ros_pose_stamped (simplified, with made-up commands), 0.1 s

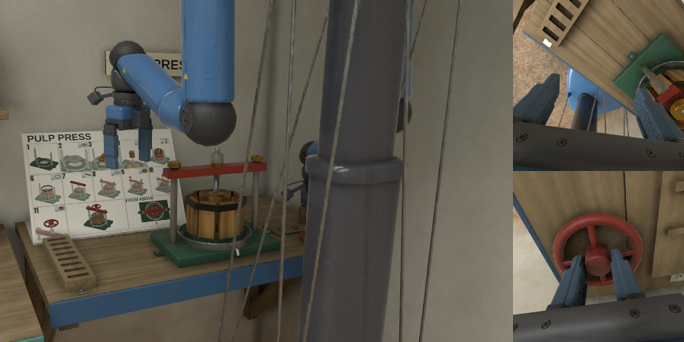R 297 -279 770, -1 -18 -98, 100 -4 0, 33. L 347 252 1003, 0 0 -100, 46 -89 0, 94. Base. Camera -803 650 1270, 82 -53 -23, -53 -85 5
right_pose: {position: {x: 0.2968, y: -0.2792, z: 0.7696}, orientation: {x: 0.717, y: 0.691, z: -0.064, w: 0.061}}
right_gripper: {position: 0.0332}
left_pose: {position: {x: 0.3466, y: 0.2517, z: 1.0034}, orientation: {x: -0.971, y: -0.239, z: 0.000, w: 0.002}}
left_gripper: {position: 0.0940}
base: {forward: 0.0000, left: 0.0000, turn_left: 0.000}

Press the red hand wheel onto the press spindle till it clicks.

right_pose: {position: {x: 0.2965, y: -0.2791, z: 0.7697}, orientation: {x: 0.717, y: 0.691, z: -0.064, w: 0.060}}
right_gripper: {position: 0.0002}
left_pose: {position: {x: 0.3466, y: 0.2518, z: 1.0035}, orientation: {x: -0.971, y: -0.239, z: 0.000, w: 0.002}}
